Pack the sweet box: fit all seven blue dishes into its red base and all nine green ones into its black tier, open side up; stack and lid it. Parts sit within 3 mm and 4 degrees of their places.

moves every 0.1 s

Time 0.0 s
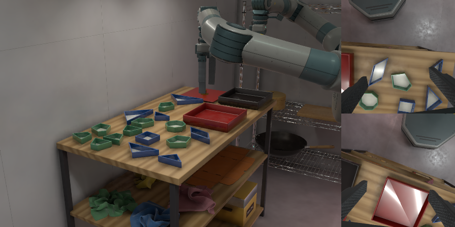C519 R597587679500600500465500406128e657533738 L532595602500600500465500406128e541539518

R501499499500500500460 L501499499
R497502496500500500460 L503499493
R490507491500501500460 L507499483
R481515485500502500460 L511499470
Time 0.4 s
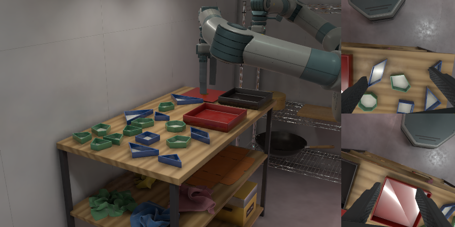C519 R595588678500600500465500406060e655533738 L533595600500600500465500406128e541539517

R473521479500504500460 L515499458
R467526474500505500464 L519499450
R461530470500507500500e453504480 L521499444
R458533468500509501500 L523499441
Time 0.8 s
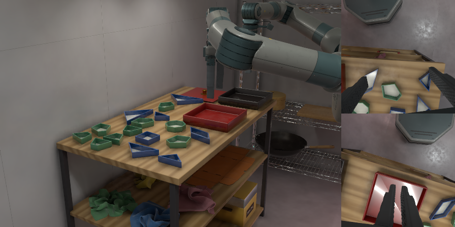C519 R584597670501600500459501409012e643535733 L539595583500600500465500406128e543540502

R456535467500510501500 L523500439e519506442
R456535467500510501500 L524500439e522507442
R456536467500510501500 L524499439e525507443
R455535467500510501500 L523499441e527509446
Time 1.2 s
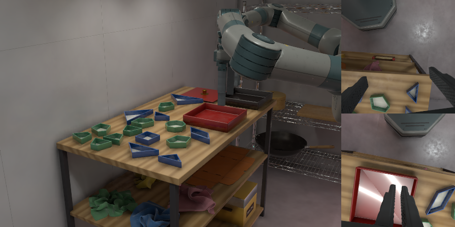C519 R569609659501600500449501414012e626537725 L546595563499600501465500406128e550542482

R455536467500510501500 L522499444e528510449
R455536467500510501500 L520499449
R455535467500510501500 L518499456
R455535468500510501500 L515499464
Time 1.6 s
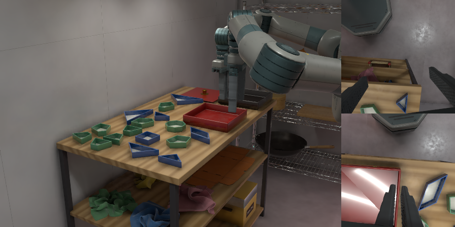C519 R553621648501600501439501421012e610543713 L552595546500600501465500406128e560546465

R455535468500510502500 L513499471
R456535469500509502500 L509499480
R458533470499509502500
R462530473499507501500
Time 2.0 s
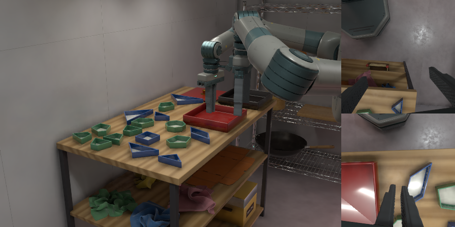C519 R540632639501600501432501427012e598551700 L554595540500600500465500406128e565548458

R467526477500505501500e476520465
R473521481500503501500e481514469
R479517485
R486511490
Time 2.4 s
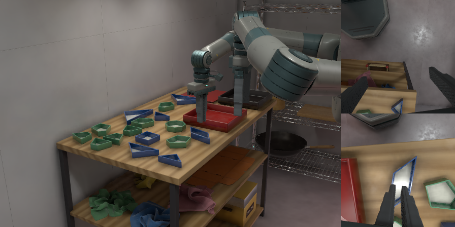C519 R529640632501600500429501430012e590556690 L554595540500600500465500406128e565548458

R492505495
hold
hold
hold
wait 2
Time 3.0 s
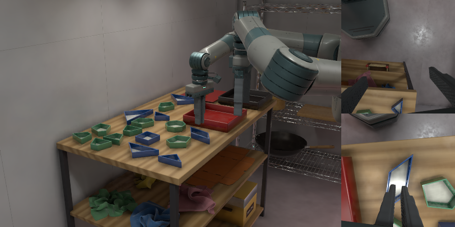C519 R528641631500600500429500430012e589557688 L554595540500600500465500406128e565548459

R502499501
R503498501 L503498501
hold
R502498501
hold
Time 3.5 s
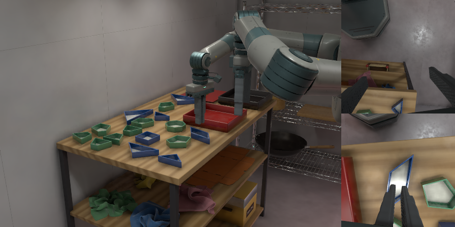C519 R528641631500600500429500430012e589557688 L555595540500600500465500406128e565548459

hold
R501513501
R500527501499500501500
R501536500
R501535501
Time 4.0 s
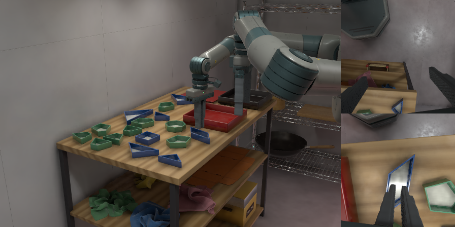C519 R528648631500600500429500430012e589561688 L555595540500600500465500406128e565548459

R501528500
R501519500
R501512500
R501507501500500500522
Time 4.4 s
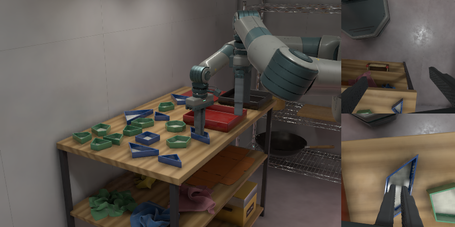C519 R528656631500600499429499430012e589566688 L555595540500600500465500406128e565548459

R501504501
hold
hold
R501498501
R502489501
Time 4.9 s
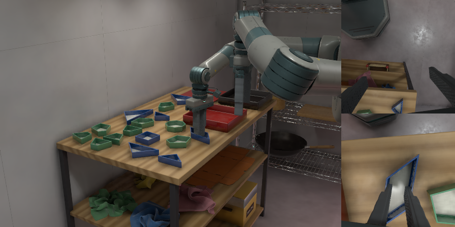C519 R528657631500600499429499430026e588567688 L555595540500600500465500406128e565548459

R502478501
R502464502
R504456505500498501500
R511456517500495500500
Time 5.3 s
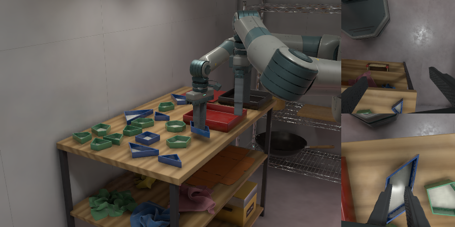C519 R528648632500600500429499430026e589562689 L555595540500600500465500406128e565548459

R518462531500492500500
R525474545500490500500e525483540
R528485551500489500500e529487543
R529496552500489500500e530496543
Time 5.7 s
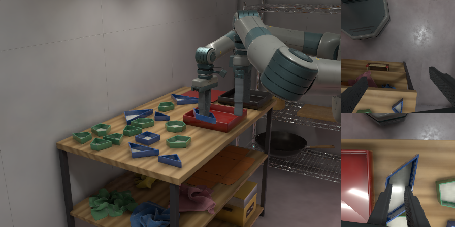C519 R535638644499600500436499423026e597555701 L555595540500600500465500406128e565548459

R528502549501490499500e529502539
R525507543501492499500e526505533
R521511537501494499500
R517512529500496499500
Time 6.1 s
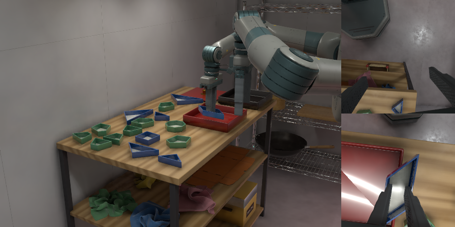C519 R543640658500600500445500417026e607555713 L555595540500600500465500406128e565548458

R513511522
R508507513500499500500
hold
hold
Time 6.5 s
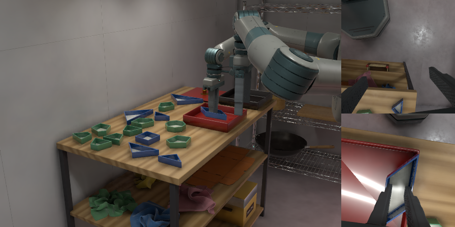C519 R546643664500600500446500416026e611557717 L555595540500600500465500406128e565548458

hold
hold
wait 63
R501508500
R501517500499500500500
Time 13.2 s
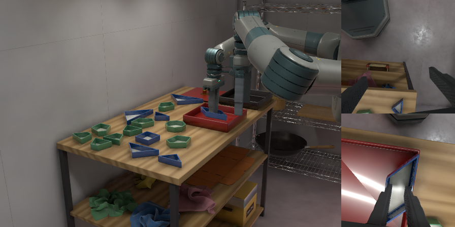C519 R546644664500600500446500416026e610558717 L555595540500600500465500406128e565548458

R502524500
R501524500
R501520500
R501515500
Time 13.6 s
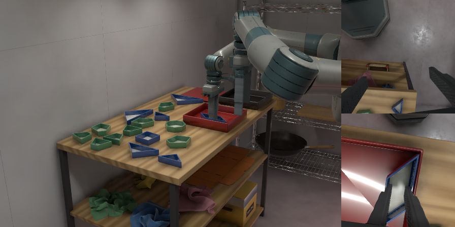C519 R546652664500600499446500416026e610563717 L555595540500600500465500406128e565548458

R501509500
R501505500
hold
R501501500500500500490
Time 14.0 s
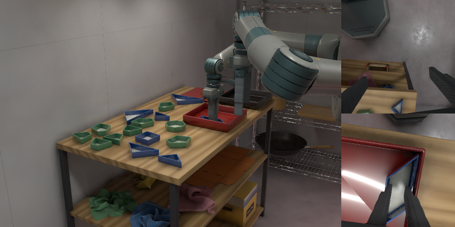C519 R546654664500600499446500416026e610564717 L555595540500600500465500406128e565548458

R501500500500500500490
R501499500500500500490
R501497500500500500496
R502493500
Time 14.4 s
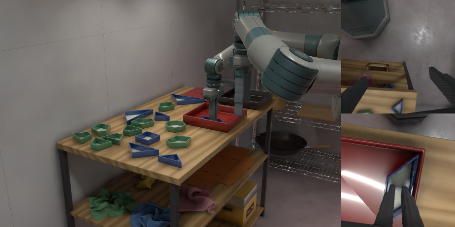C519 R546654664500600499446500416012e609564717 L555595540500600500465500406128e565548458

R502483500
R500472499
R494462492500502500500e495477492
R486459482500505500500
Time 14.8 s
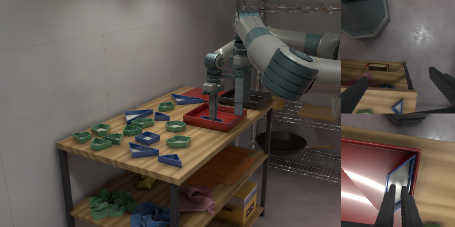C519 R546647663500600499446500416012e610560717 L555595540500600500465500406128e565548458

R474468467500511500500
R465480455500516500540
R459492447500520500540
R456499445500521500524
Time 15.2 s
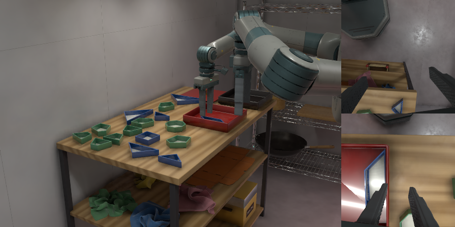C519 R535639650500600499433500425052e600556704 L555595540500600500465500406128e565548459

R456502444500522500500
R456503444501522501500
R457504445501521501500
R459504446500520501500
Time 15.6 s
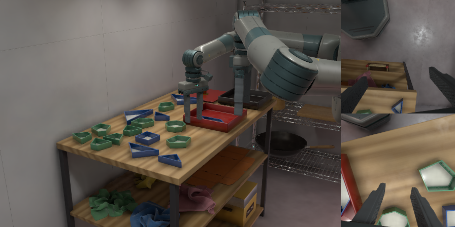C519 R520640632501600500417501444053e587559683 L555595540500600500465500406128e565548459

R463503452500517501500
R468503459500513502500
R474502467500508502500
R480501475
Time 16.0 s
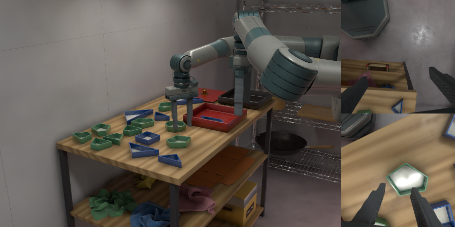C519 R508641617501600500409501459053e580563662 L555595540500600500465500406128e565548459

R488500485500502501500
hold
hold
hold
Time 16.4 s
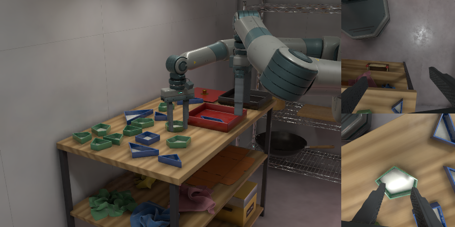C519 R505641613501600500408501461053e579564655 L555595540500600500465500406128e565548459

hold
hold
R501513501500499501500
R501526501
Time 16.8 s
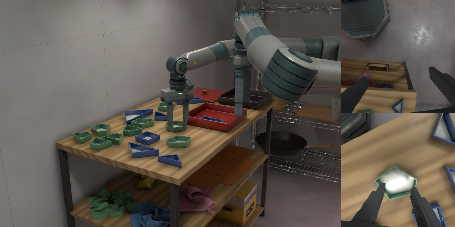C519 R504642613500600500408500460053e579565655 L555595540500600500465500406128e565548459

R501535501
R501534500
R502527500
R502519500
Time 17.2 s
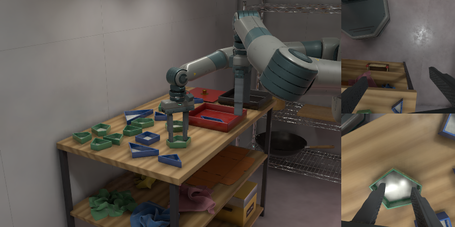C519 R504654613500600500408500460053e579571654 L555595540500600500465500406128e565548459

R501512500
R501507500500500501522
R501504500
hold
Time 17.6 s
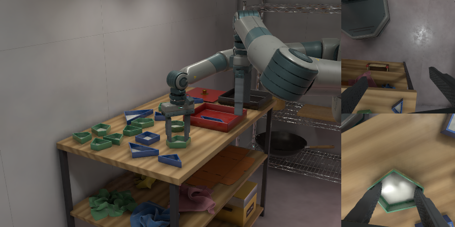C519 R504657613499600500409500460067e579573654 L555595540500600500465500406128e565548459

R502500501
R502497501
R502488501
R502475501
R505460504500501500500e501474506 Le499501500
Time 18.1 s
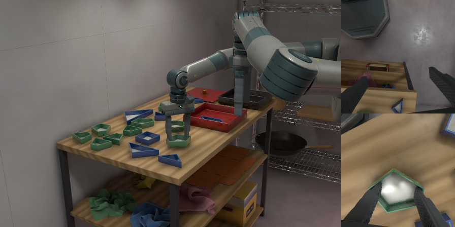C519 R504654613499600500408499460067e579572655 L554595540500600500465500406128e565548459

R510452510500502500500
R521456525500507500500
R531466538500511500500
R540478549500517500500
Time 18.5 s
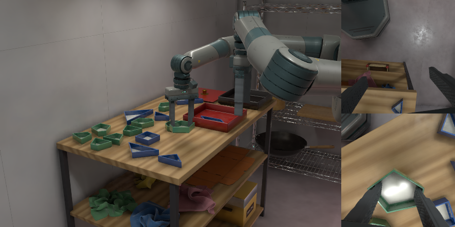C519 R509641619499600500406499465067e581560666 L555595540500600500465500406128e565548459

R544487553499521499500
R546494555499523499500
R546497555499524499500
R546499555500524499500
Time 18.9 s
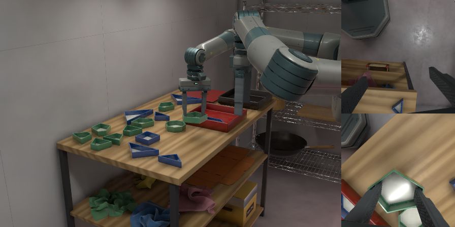C519 R522638635498600500401498486067e591554690 L555595540500600500465500406128e565548459

R546499555500525499500e535489555
R546499555500525498500e537490552
R546499555500525499500e540490550
R546499555499525499500
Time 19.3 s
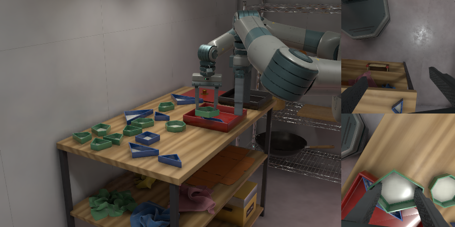C519 R538637655499600500402499518067e603550708 L555595540500600500465500406128e565548458

R546500556500524499500
R545499555499524499500
R546499555500524499500
R545499554500525499500
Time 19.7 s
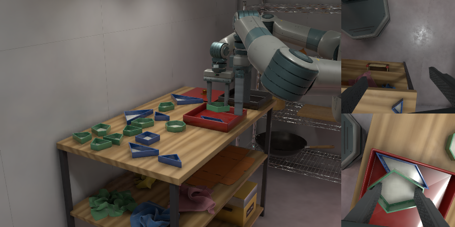C519 R553638673499600500410499544067e620549724 L555595540500600500465500406128e565548458

R545499554500524499500e552499536
R545499554500524499500e553501533
R545500554500524499500e556501531
R545499554500525499500e557504528
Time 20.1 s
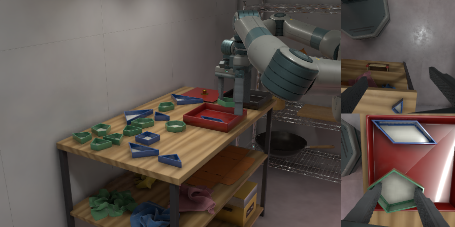C519 R568637691499600500426499567067e639549736 L555595540500600500465500406128e565548458

R545499554500524499500e558504525
R545499554500524499500
R545499554500524500500
R545500554500524500500
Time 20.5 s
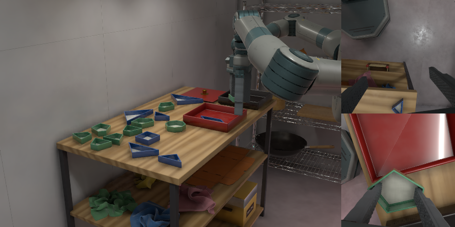C519 R583638709500600500448500585067e659551744 L555595540500600500465500406128e565548458

R544500554500524500500
R543502552501521499500
R541505549501518499500e549511506
R537508544501513499500
